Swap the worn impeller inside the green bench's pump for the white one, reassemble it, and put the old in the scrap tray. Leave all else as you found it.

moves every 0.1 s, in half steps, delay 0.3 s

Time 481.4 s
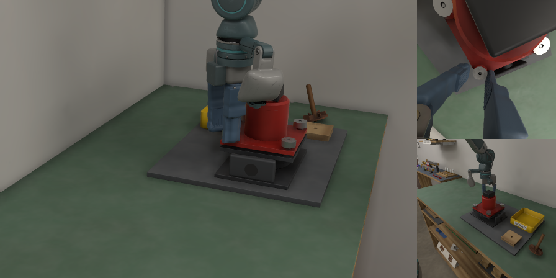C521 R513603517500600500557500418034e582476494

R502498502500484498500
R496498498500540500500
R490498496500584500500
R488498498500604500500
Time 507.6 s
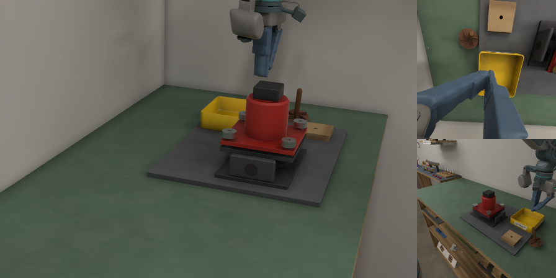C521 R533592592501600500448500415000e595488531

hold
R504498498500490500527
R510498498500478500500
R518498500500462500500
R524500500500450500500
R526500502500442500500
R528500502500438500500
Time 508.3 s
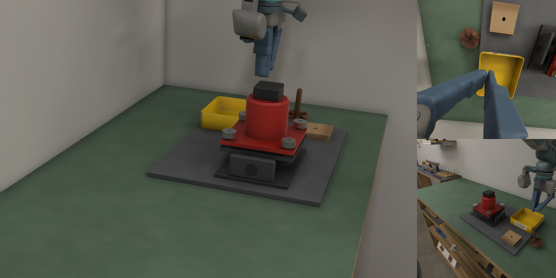C521 R534592592501600500454500411011e595487531

R528500502500436500500
R528502500500436500500
R528502500500436500500
R528500500500436500500
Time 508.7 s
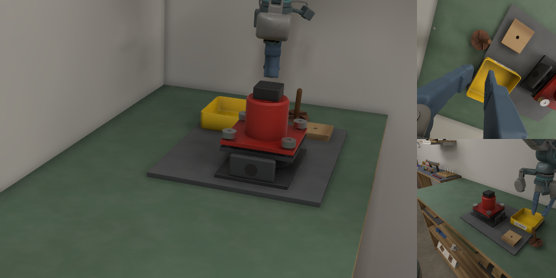C521 R539593593501600500494500400027e598485532

R530500500500436500500
R530500502500436500500
R528502502500434498500
R528502500500434498500
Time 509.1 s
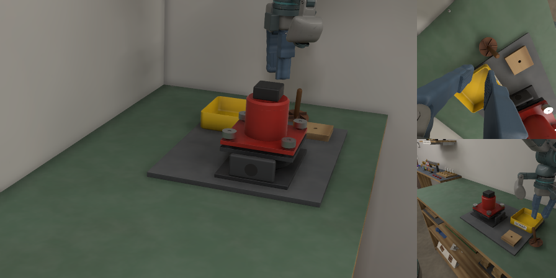C521 R545594594500600500541500409027e601482532

R528502500500436500500
R530500502500438500500
R528500500500442500500
R522500500500448500500
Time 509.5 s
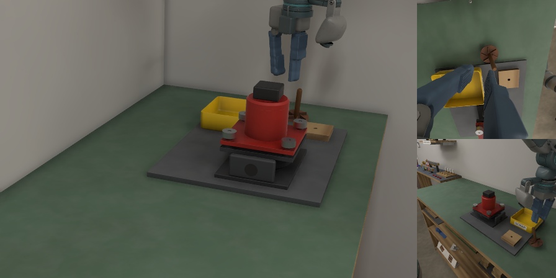C521 R551595595501600500579499438027e604480533

R516500500500460500500
R512498500500474500500
R506498498500488500500
hold
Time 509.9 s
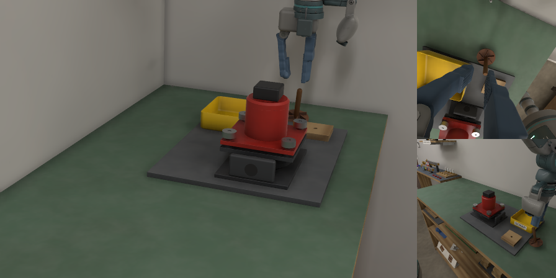C521 R556596595500600500597500477027e606478533

hold
hold
R500504496502494500500
R500514496502490500500
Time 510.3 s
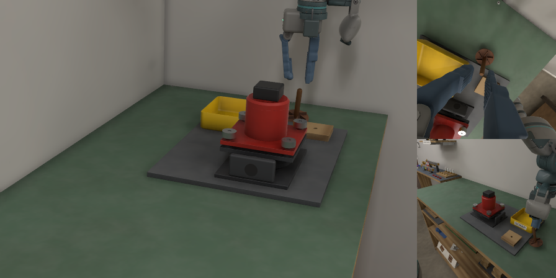C521 R558596596500600500599500489027e607478533

R500524496500492500500
R500528498
R500534498500498500500
R502536498
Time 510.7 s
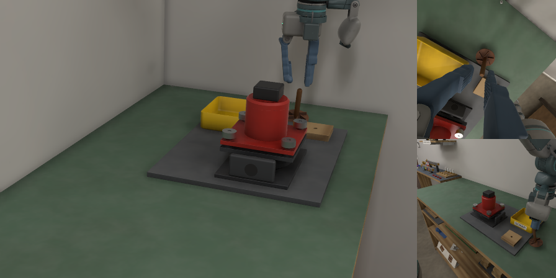C521 R558598595500600500600500493027e607478533

R502532496
R500524496
R498510498
R494500498
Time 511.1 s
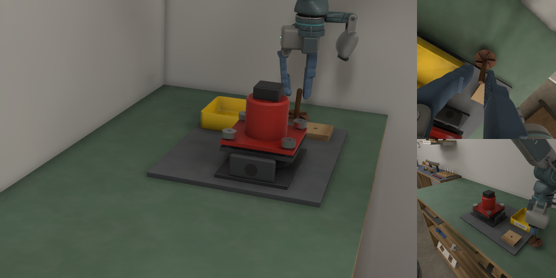C521 R558606596501600500600499495027e605482536

hold
hold
R500498498500500500473
hold
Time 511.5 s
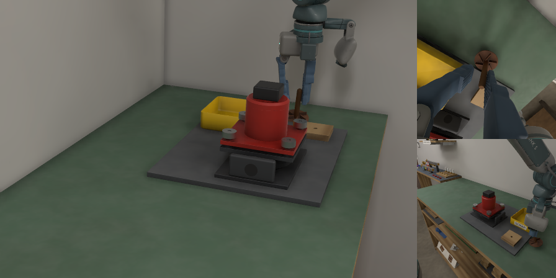C521 R557608595500600500600500495027e604484537

hold
R502496498
hold
hold
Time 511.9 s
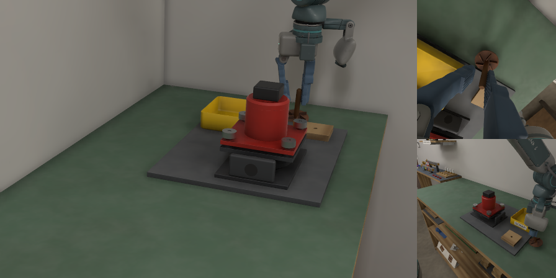C521 R557609596501600500600499495015e604485537

hold
R500490496
R500484496
R500482496
R500484498
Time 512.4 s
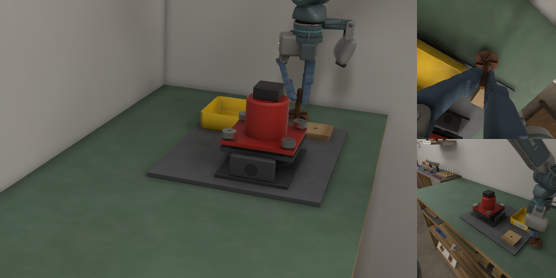C521 R557609596501600500600499495010e604485537

R500488498
hold
hold
hold
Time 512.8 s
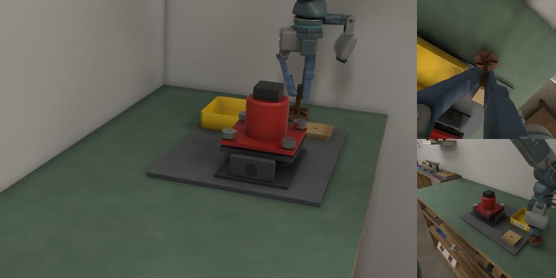C521 R557606595501600500600499495010e604483536

R502478498
R500460498
R500442496
R496440494
R480446490
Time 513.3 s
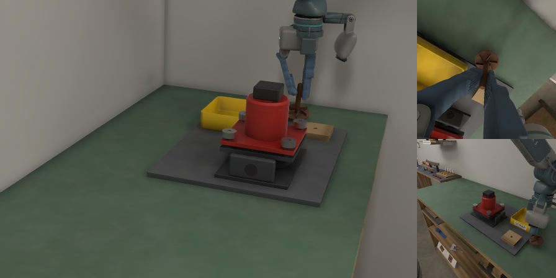C521 R557604596501600500600499495010e605482536

R464462483
R446482475
R434496469
R423504465
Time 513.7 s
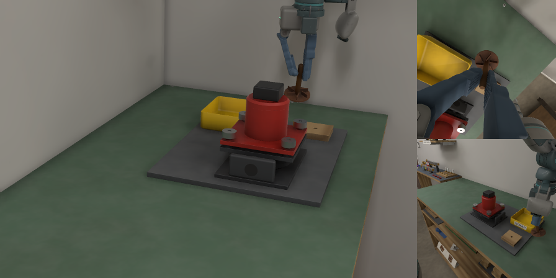C521 R555593595500600500600500495010e606477532

R415504463
R417504463
R425502465
R442500473
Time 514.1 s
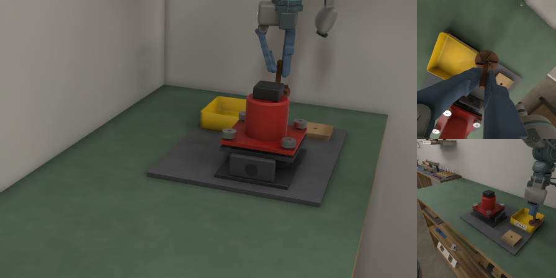C521 R541592589501600500600499495010e599481529

R462500481
R484498492
hold
hold
